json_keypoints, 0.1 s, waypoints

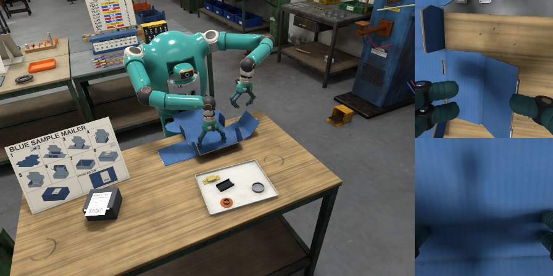R 500 -11 837, 1 0 -100, 2 100 0, 118, tips 0 -68 145, 12 68 146, -12 67 147. L 418 217 948, -3 -12 -99, 2 99 -12, 46, tips 0 32 130, 12 -31 131, -12 -30 131. Base. Camera 1585 -461 1739, -75 30 -59, 41 91 -7
{"right": {"points": [498.1, -11.0, 957.5, 498.4, -79.9, 837.3, 501.1, 58.4, 837.7], "thumb": [0.0, -68.0, 145.1], "index": [11.5, 67.8, 146.4], "middle": [-11.5, 67.0, 146.6]}, "left": {"points": [421.5, 231.1, 1066.9, 418.4, 249.3, 943.8, 417.2, 183.7, 951.9], "thumb": [0.0, 32.5, 130.3], "index": [11.5, -30.9, 130.7], "middle": [-11.5, -30.5, 130.9]}, "base": [0.0, 0.0, 0.000]}

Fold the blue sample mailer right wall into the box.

{"right": {"points": [497.4, -11.2, 945.1, 496.8, -77.2, 827.3, 499.1, 46.5, 823.0], "thumb": [0.0, -65.2, 145.5], "index": [11.5, 54.2, 149.5], "middle": [-11.5, 62.7, 147.5]}, "left": {"points": [336.6, 182.3, 1062.4, 335.6, 221.6, 944.1, 334.9, 153.8, 941.1], "thumb": [0.0, 33.2, 129.2], "index": [11.5, -32.1, 130.6], "middle": [-11.5, -31.3, 130.8]}, "base": [0.0, 0.3, 0.000]}
